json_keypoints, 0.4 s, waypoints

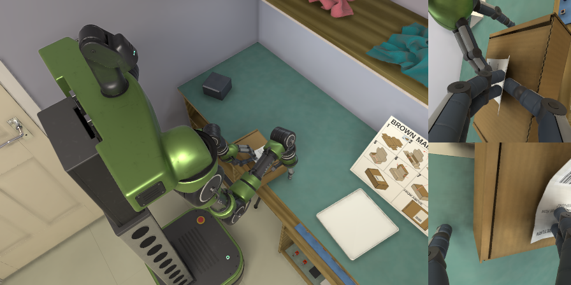R 510 -92 813, -1 37 -93, -14 92 37, 126, tips 0 -75 145, 12 78 145, -12 77 145. L 430 -13 863, 76 -40 -51, -58 -6 -81, 0, tips 0 13 144, 12 -1 146, -12 -3 146. Base. Camera -48 -636 2121, 25 52 -82, 82 -57 -11
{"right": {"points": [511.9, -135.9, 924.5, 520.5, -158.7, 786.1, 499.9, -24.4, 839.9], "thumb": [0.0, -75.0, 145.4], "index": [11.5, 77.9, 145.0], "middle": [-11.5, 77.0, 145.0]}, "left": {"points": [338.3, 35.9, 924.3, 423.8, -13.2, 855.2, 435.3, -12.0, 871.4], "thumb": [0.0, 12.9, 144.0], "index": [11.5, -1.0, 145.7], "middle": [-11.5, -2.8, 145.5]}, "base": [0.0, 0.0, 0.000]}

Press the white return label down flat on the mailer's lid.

{"right": {"points": [510.6, -132.7, 921.4, 518.8, -156.3, 784.8, 499.3, -26.4, 832.7], "thumb": [0.0, -74.4, 145.4], "index": [11.5, 66.3, 148.4], "middle": [-11.5, 69.0, 148.0]}, "left": {"points": [338.3, 37.4, 929.3, 423.4, -11.9, 859.7, 435.6, -10.5, 876.9], "thumb": [0.0, 15.0, 144.2], "index": [11.5, -3.2, 145.9], "middle": [-11.5, -4.9, 145.8]}, "base": [-0.1, 0.1, 0.000]}
